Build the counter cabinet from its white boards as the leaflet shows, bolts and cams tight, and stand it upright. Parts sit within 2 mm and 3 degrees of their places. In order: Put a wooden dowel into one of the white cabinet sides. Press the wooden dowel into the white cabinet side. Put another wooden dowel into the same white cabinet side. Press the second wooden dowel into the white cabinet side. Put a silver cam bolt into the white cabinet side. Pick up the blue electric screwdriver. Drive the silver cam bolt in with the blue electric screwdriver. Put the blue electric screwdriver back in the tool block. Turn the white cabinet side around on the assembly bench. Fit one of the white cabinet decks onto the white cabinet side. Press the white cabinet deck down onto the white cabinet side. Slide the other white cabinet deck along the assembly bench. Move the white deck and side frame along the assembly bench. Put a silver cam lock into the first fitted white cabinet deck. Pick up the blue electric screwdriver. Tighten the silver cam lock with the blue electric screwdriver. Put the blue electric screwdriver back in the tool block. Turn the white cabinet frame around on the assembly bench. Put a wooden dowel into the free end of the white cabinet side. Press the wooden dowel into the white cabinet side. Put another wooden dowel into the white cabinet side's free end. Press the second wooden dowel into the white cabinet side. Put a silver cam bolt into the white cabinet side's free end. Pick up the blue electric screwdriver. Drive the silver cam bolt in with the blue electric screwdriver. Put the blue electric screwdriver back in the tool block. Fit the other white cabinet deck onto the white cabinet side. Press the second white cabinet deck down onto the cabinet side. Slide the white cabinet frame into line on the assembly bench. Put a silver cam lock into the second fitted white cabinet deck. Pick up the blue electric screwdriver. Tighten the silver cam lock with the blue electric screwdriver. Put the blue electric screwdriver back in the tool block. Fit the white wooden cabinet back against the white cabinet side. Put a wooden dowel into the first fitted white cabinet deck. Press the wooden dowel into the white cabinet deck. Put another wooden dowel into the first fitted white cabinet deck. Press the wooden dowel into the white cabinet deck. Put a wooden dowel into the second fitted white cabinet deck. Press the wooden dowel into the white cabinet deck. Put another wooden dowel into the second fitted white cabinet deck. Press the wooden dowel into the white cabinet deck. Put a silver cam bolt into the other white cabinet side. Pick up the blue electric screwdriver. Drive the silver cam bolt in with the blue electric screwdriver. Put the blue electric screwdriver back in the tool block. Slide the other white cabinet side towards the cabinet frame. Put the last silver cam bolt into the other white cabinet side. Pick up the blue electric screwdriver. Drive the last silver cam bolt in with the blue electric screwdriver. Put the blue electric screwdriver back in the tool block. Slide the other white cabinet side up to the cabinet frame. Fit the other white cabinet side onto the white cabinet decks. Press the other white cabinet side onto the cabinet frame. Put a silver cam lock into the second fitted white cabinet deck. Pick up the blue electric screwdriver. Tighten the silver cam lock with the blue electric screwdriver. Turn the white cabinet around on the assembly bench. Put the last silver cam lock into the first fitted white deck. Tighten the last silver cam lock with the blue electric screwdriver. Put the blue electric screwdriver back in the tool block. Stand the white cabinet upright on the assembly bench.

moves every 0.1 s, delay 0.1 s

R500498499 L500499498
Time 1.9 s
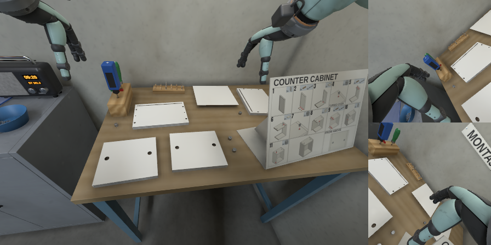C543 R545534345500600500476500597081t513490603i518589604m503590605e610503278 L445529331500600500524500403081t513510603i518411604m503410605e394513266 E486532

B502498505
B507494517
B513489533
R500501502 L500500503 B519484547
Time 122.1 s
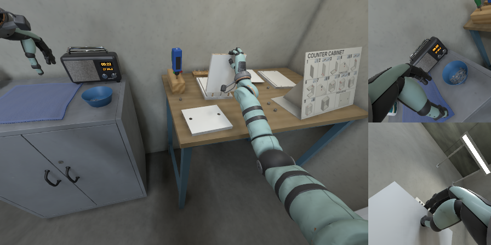C543 R556551425481506598504400507010t512528604i519550605m503551605e571588309 L398545365500600502522501402063t513498605i518423606m503423605e395533274 E486532

hold
R499501497
R499505497
R500506498
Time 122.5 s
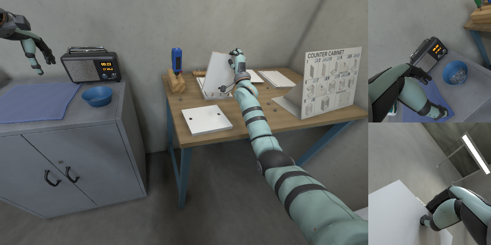C543 R556552424481505598504400506009t514529604i516551605m503551605e570588309 L398545365500600502522502402063t513498605i518423606m503423605e395533274 E486532

R500507499500500499500t504526487i501483492
R500510499
R501512500499500500500t503523488i501480491m501488495
hold
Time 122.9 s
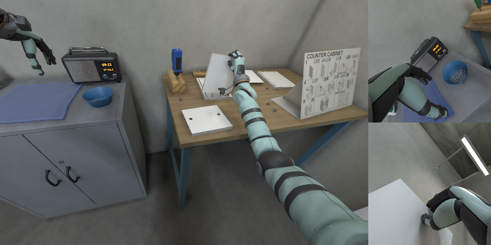C543 R555554425481504598504400504010t515533603i518555606m503555606e571589310 L397546366500600502522502402063t513498605i518423606m503423605e395533276 E486532

hold
hold
hold
R503505502
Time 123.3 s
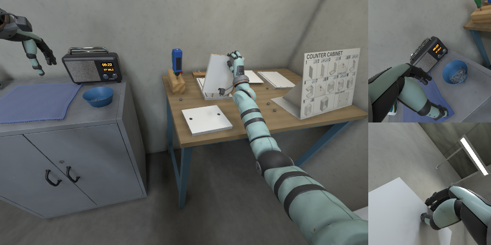C543 R555554425481503598504400504010t516533603i522555606m504555606e570589310 L397546366500600502522502402063t513498605i518423606m503423605e396533276 E486532

R503501502
R503498502
R502495500t500522489i495480492m500487495
R501492498
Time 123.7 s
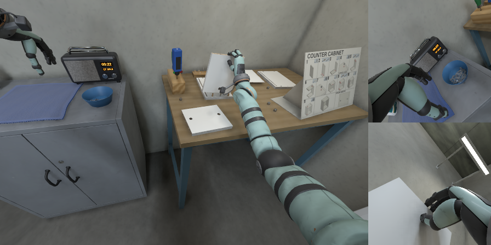C543 R555552425481505598504400506009t516531603i521553605m504552606e570588309 L398546365500600501522501402063t513498605i518423606m503423605e395533275 E486532

R501490498
R501490497t502524488i498484493m500491496
hold
hold
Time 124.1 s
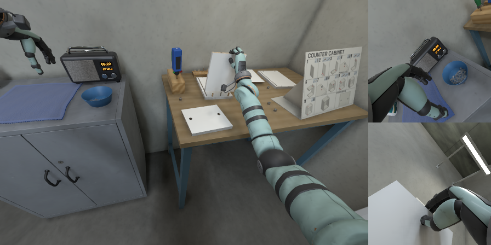C543 R556550424481506598504400506010t513530603i517551605m504552606e571588309 L398545365500600502522502402063t513498605i518423606m503423605e395533274 E486532

hold
hold
hold
R500499498501499498500
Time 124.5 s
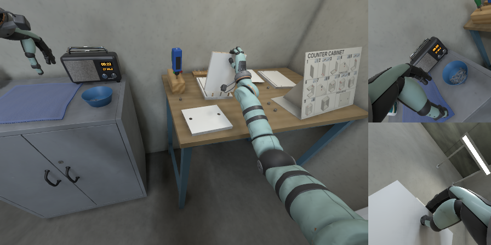C543 R556550424481506598504400506010t513530603i516551605m504552605e571588309 L398545365500600502522501402063t513498605i518423606m503423605e395533274 E486532

R500500499502498497500
R500500499502498496500
R500500499502499496500
hold
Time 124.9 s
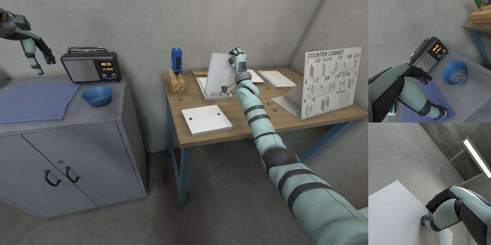C543 R556551425479504598498400504009t513530603i516551605m504552605e573586310 L398545365500600502522502402063t513498605i518423606m503423605e395533274 E486532

hold
hold
R500497497501500499500t504526487i501485494
R500496496
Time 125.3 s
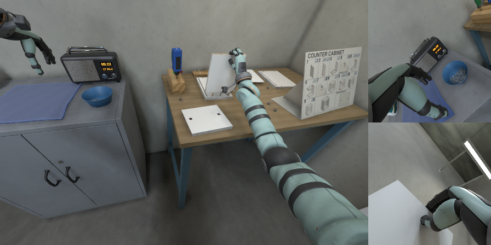C543 R556551425479503598497400503009t513530603i517551605m504552605e574585310 L398545365500600502522501402063t513498605i518423606m503423605e395533274 E486532

R500497497500500499500
Ri499486495m500492497
hold
R499497497
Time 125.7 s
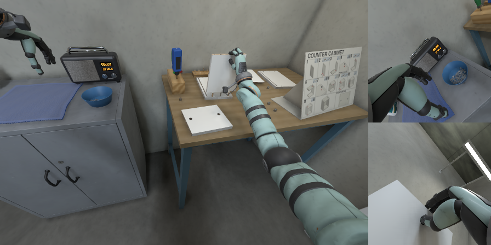C543 R556551425479504598496400503010t514530603i518552605m503552606e574585310 L398545365500600502522501402063t513498605i518423606m503423605e395533274 E486532

hold
hold
R500498498502500499500
R500498498503500499500
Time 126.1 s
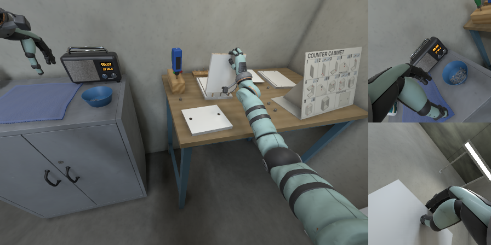C543 R556551424479503598495400502010t514530603i518552605m503552606e574585310 L398545365500600502522501402063t513498605i518423606m503423605e395533274 E486532

hold
hold
hold
R500499498
R500502498500501500500
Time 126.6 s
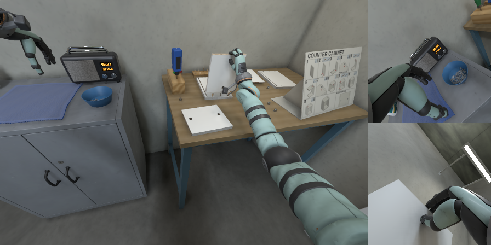C543 R556551425479501598495400500010t514530603i518552605m503552606e574585310 L398545365500600502522501402063t513498605i518423606m503423605e395533274 E486532

R500504497
R500505497
R500505498
R500505498
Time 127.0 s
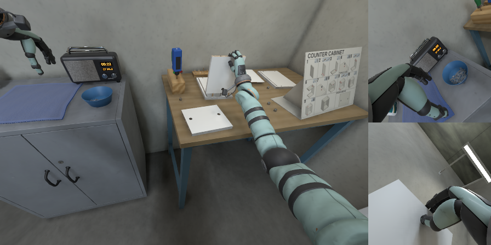C543 R556554424480502598495400501010t514530603i518552605m503552606e573586310 L398545365500600502522501402063t513498605i518423606m503423605e395533274 E486532

R500503498
R500502498
R500502498500500500500
hold
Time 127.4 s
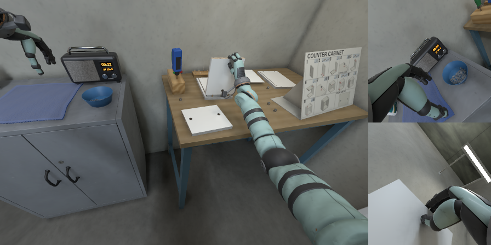C543 R556556425480501598495400500009t514531603i518553606m503553606e573586310 L398545365500600502522502402063t513498605i518423606m503423605e395533275 E486532

hold
R500501499t501513495i500491497m500495498
Rt500499500i500499500m500499500
Ri500501500m500501500
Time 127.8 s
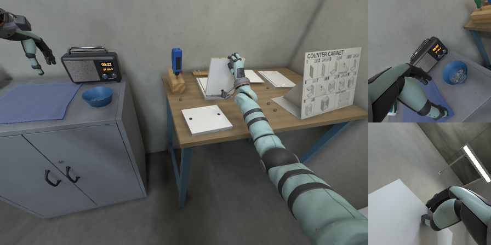C543 R556556425480501598495400500011t514531603i518555606m503554606e573586310 L398546365500600502522502402063t513498605i518423606m503423605e395533275 E486532

Rt500498500i500501500m500501500
Rt500498500i500501500m500501500
Rt500497500i500501499m500502499
Rt500496500i500501499
Rt500495500
Rt500494501
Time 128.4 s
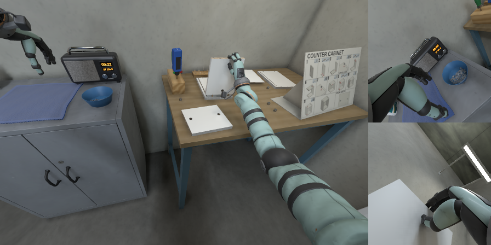C543 R556556425480501598495400500015t514530602i518558605m503557606e573586310 L398545365500600502522502402063t513498605i518423606m503423605e395533275 E486532

Rt500493501
R500498498i500499500
Rt500493501
R501498497t500493501
R502497493
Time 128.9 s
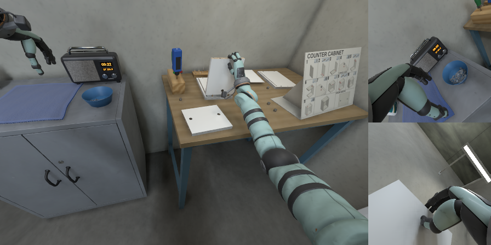C543 R556556424480501598495400500017t514528602i518557605m503558606e573587310 L397545365500600502522502402063t513498605i518423606m503423605e395533275 E486532

R503498487t500495501
R504498481t500497501
R503497481497499500500t500500501m500499500
R499496486491497501500t499501501i500499500
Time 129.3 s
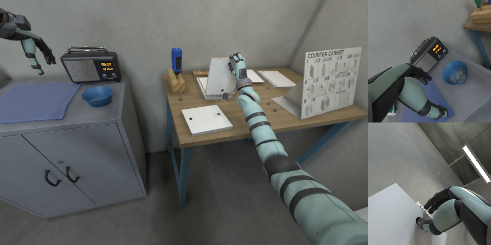C543 R557556419480502598495400501023t514522603i518557605m503558606e577593304 L398545365500600501522501402063t513498605i518423606m503423605e395533274 E486532

R493495490486495501500
R487495491483494501500m501499500
R483495490482493501500
R478494488481492501500
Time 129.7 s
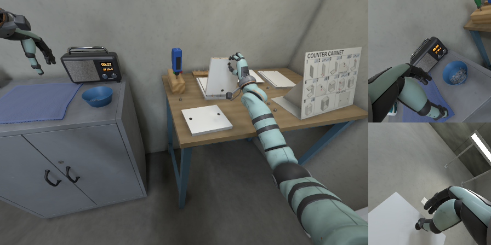C543 R553555415473523593496403523020t513523604i518556605m503557606e585592302 L397545365500600502522502402063t513498605i518423606m503423605e395533275 E486532

R472493485479491500500
R467493482477490499500
R464494480476489499500
R463494477477489498500
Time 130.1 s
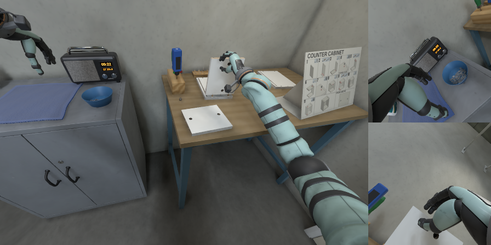C543 R539554408461551577491415552020t513523604i518556605m504556606e592582305 L397545365500600502522502402063t513498605i518423606m503423605e395533275 E486532

R460493474478488496500
R457492471478488495500
R456491468478488495500
R456490466478487494500
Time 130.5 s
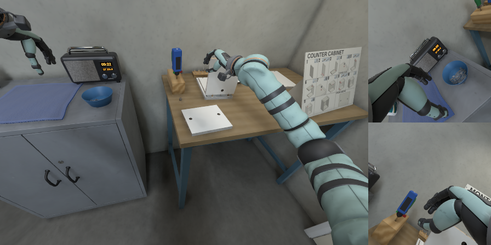C543 R521553396454575548476437574020t513523604i518556605m504556606e591569311 L397545365500600502522501402063t513498605i518423606m503423605e395533275 E486532

R457489463480487492500
R458489460482488490500
R461490458485490488500
R465490455487491486500
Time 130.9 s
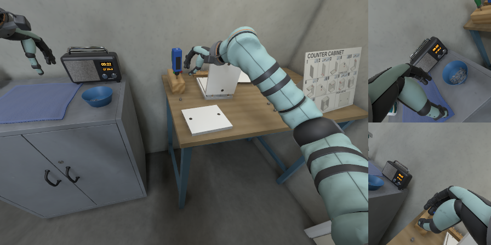C543 R503550379459590516456465583020t513523604i518556605m504556606e582556317 L398545365500600502522501402063t513498605i518423606m503423605e395533275 E486532

R469491451488493483500
R474493448490496479500
R483497455494499478500
R491501469497501481500
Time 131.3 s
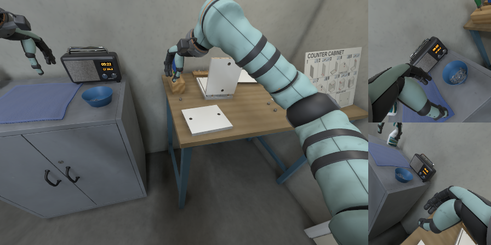C543 R491548357485599499444492582020t513523604i518556605m504556606e573540319 L398545365500600502522501402063t513498605i518423606m503423605e395533275 E486532

R497503483499501488500
R501501493500500495500
hold
hold
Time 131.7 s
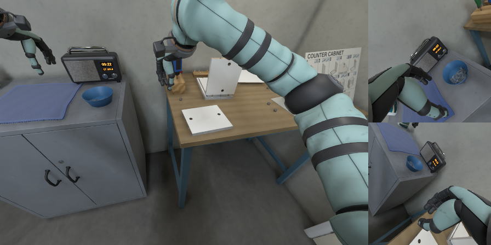C543 R490549351501600498444502583020t513523604i518556605m504556606e570536319 L398546365500600502522501402063t513498605i518423606m503423605e395533275 E486532

hold
hold
R500499499
R501500500
hold
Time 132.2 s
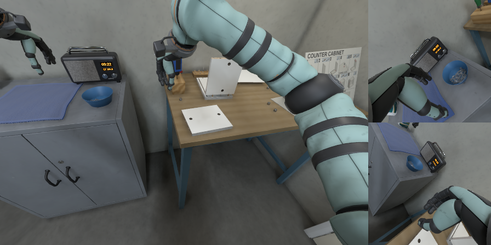C543 R490550351500600498444502583020t513523604i518556605m504556606e570536319 L398545365500600502522502402063t513498605i518423606m503423605e395533275 E486532

hold
hold
R501498498 B501498500
B503492500
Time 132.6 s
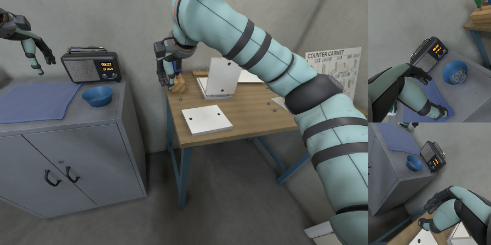C543 R490550351500600498444502583020t513523604i518556605m504556606e570536320 L398546365500600502522502402063t513498605i518423606m503423605e395533275 E486532

B507483500
B511473500
B515465499
B518457499
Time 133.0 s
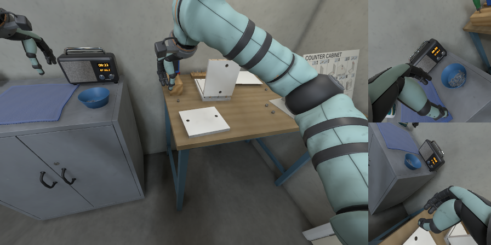C543 R491549352501600498444502583020t513523604i518556605m504556606e574536322 L398546366500600502522502402063t513498605i518423606m503423605e399533278 E486532

B521451499
B523446499
B524442499
B525439499
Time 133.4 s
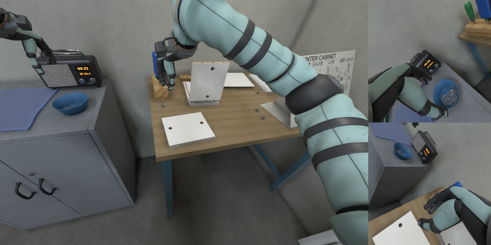C543 R490550351500600498444502583020t513523604i518556605m504556606e573536322 L398546365500600502522502402063t513498605i518423606m503423605e399533277 E486532

B526438499
B526438499
B526439499
B524442499
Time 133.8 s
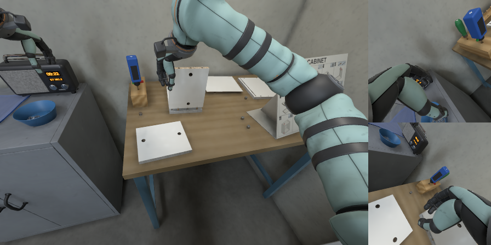C543 R490550351500600498444502583020t513523604i518556605m504556606e573536321 L397546365500600502522501402063t513498605i518423606m503423605e398533277 E486532

B522446499
B520452499
B518459499
B514466499
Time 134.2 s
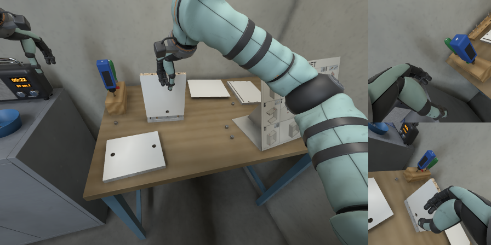C543 R490550351500600498444502583020t513523604i518556605m504556606e571536320 L397545365500600501522501402063t513498605i518423606m503423605e396533275 E486532

B511474499
B507484500
B503493500
hold
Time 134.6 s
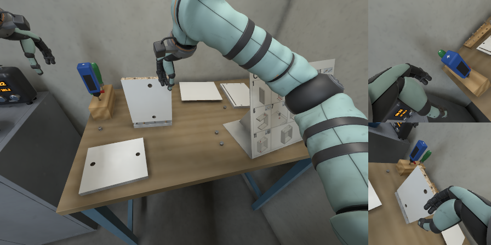C543 R490550351500600497444502583020t513523604i518556605m504556606e569536318 L397545365500600501522501402063t513498605i518423606m503423605e394533273 E486532

hold
hold
hold
hold
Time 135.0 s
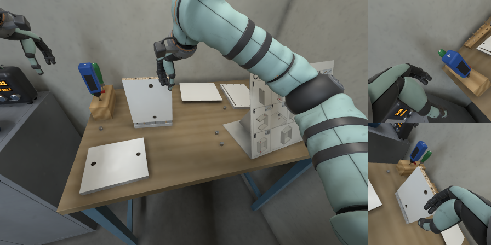C543 R490549351500600498444502583020t513523604i518556605m504556606e570536320 L398546365500600502522502402063t513498605i518423606m503423605e396533275 E486532

hold
hold
hold
R500495502m500499499 L511493498500502500500t500496500i500503500m500504500
